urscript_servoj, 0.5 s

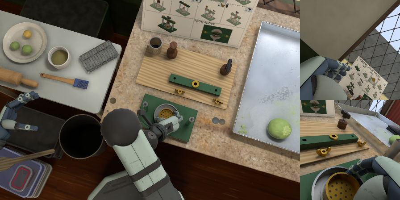R joints 120 -9 8 133 48 17 131, 391 -313 51, 44 -4 -90, -12 -99 -1, 52, tips 13 6 104, 20 70 105, 5 71 105, -8 36 47. L joints 128 56 35 121 -28 -4 13, 482 60 349, -13 -99 5, -98 14 12, 81, tips 13 10 103, 18 -89 104, 3 -89 105, -11 -90 102. Torso joints 686. Base. Camera 249 -194 1093, 21 -7 -98, -32 -95 0
servoj([2.0923, -0.1641, 0.1449, 2.3139, 0.8322, 0.2937, 2.2892]) # right
rq_move(91) # right
set_thumb([0.013, 0.006, 0.104]) # right
set_index([0.020, 0.070, 0.105]) # right
set_middle([0.005, 0.071, 0.105]) # right
set_ring([-0.008, 0.036, 0.047]) # right
servoj([2.2268, 0.9697, 0.6077, 2.1130, -0.4882, -0.0714, 0.2311]) # left
rq_move(0) # left
set_thumb([0.013, 0.010, 0.103]) # left
set_index([0.018, -0.089, 0.104]) # left
set_middle([0.003, -0.089, 0.105]) # left
set_ring([-0.011, -0.090, 0.102]) # left
set_torso([0.686])
set_base([0.000, 0.000, 0.0000])

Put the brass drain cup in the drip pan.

servoj([2.0738, -0.1667, 0.1411, 2.3066, 0.8335, 0.3013, 2.2968]) # right
rq_move(137) # right
set_thumb([0.013, 0.024, 0.102]) # right
set_index([0.019, 0.060, 0.104]) # right
set_middle([0.005, 0.062, 0.104]) # right
servoj([2.2260, 0.9683, 0.6083, 2.1119, -0.4885, -0.0711, 0.2317]) # left
set_base([0.000, 0.000, -0.0005])
